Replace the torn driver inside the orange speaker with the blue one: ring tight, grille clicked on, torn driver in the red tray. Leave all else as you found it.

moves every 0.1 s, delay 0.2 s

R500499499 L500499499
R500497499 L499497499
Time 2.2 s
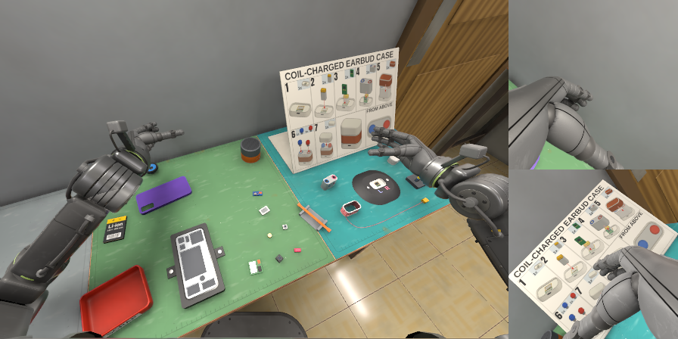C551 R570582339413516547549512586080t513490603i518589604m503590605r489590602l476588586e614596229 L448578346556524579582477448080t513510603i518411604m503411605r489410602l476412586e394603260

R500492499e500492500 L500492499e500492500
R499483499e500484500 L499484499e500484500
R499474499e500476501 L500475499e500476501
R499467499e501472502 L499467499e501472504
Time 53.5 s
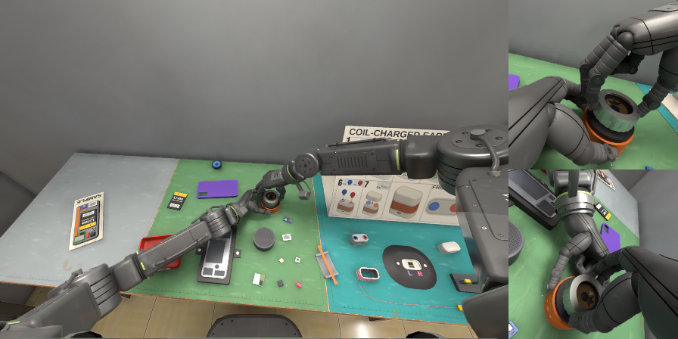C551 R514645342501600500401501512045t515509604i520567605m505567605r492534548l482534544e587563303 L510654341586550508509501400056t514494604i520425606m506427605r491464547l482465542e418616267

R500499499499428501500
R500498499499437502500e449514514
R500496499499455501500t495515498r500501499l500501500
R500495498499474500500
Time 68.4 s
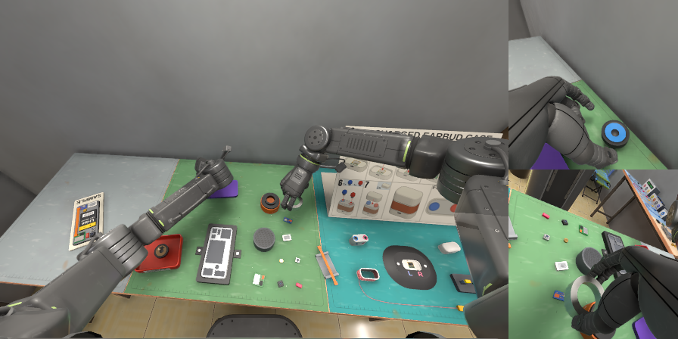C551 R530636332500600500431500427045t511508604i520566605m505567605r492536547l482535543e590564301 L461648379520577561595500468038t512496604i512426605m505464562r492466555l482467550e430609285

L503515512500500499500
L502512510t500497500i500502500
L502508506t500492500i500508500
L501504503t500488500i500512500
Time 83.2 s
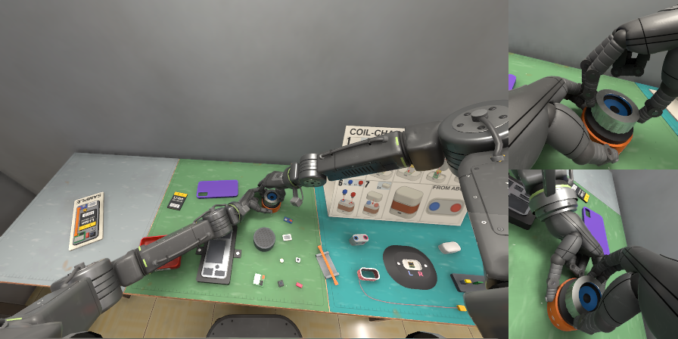C551 R514645341501600499416501555045t507509605i519567605m505568605r492536547l482535543e587555303 L511654341586550508509500400057t513496605i521426605m506427605r492465548l482466544e419615269

R503499503503571500500t509515499e495554489
R502498502503556500500
R502498501502534500500
Rt502515498
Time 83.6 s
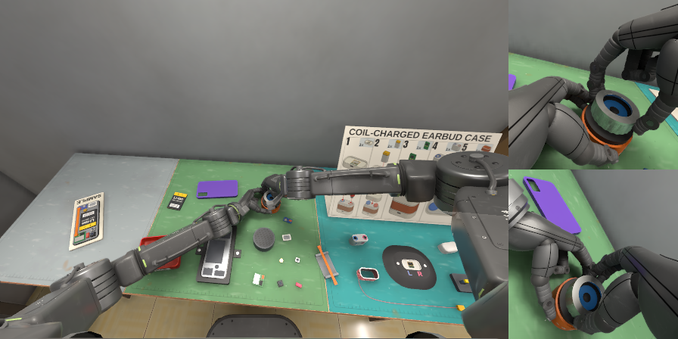C551 R514645342501600499462501593045t511509605i520567606m505568605r492536547l482535543e590570299 L511654341586550508509500400057t513496605i520426605m506427605r492465548l482466544e418615270

R501499499
hold
hold
Re501504498 Lt503454487m499519496r500499499l500499499
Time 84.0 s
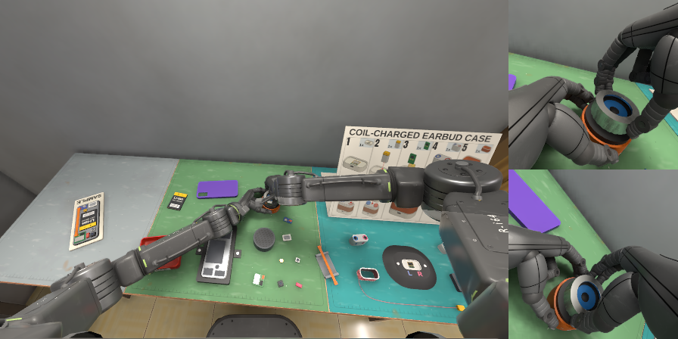C551 R514645342500600500482500598045t513509605i520567606m505567605r492536547l482535543e588575299 L511654341586550508509500400057t513496605i521426605m506427605r492465548l482466544e419615269

R500499499e503514493
Re504523488
Re504529484
Rt500508499i499495499m500496499e503526485
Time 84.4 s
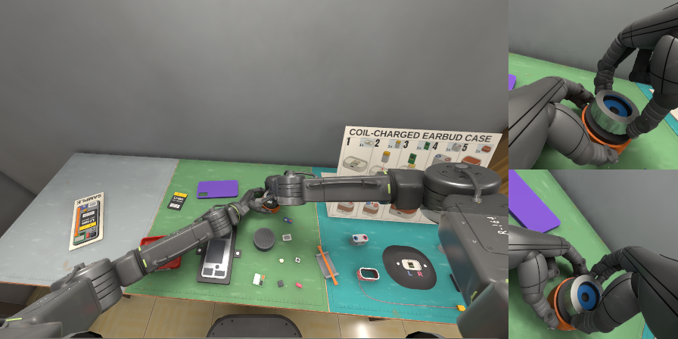C551 R514645342500600500482500598045t512509605i520567606m505567605r492536547l482535543e588578297 L511654341586550508509500400057t513496605i520426605m506427605r492465547l482465543e419615269

Rt501500500i500500501m500499500
R500499499500499500500t500499500i500501500m500501500
R500499499500498500500t500498500i500501500m500501500
R500499499500493500500t500498500i500502500m500502500
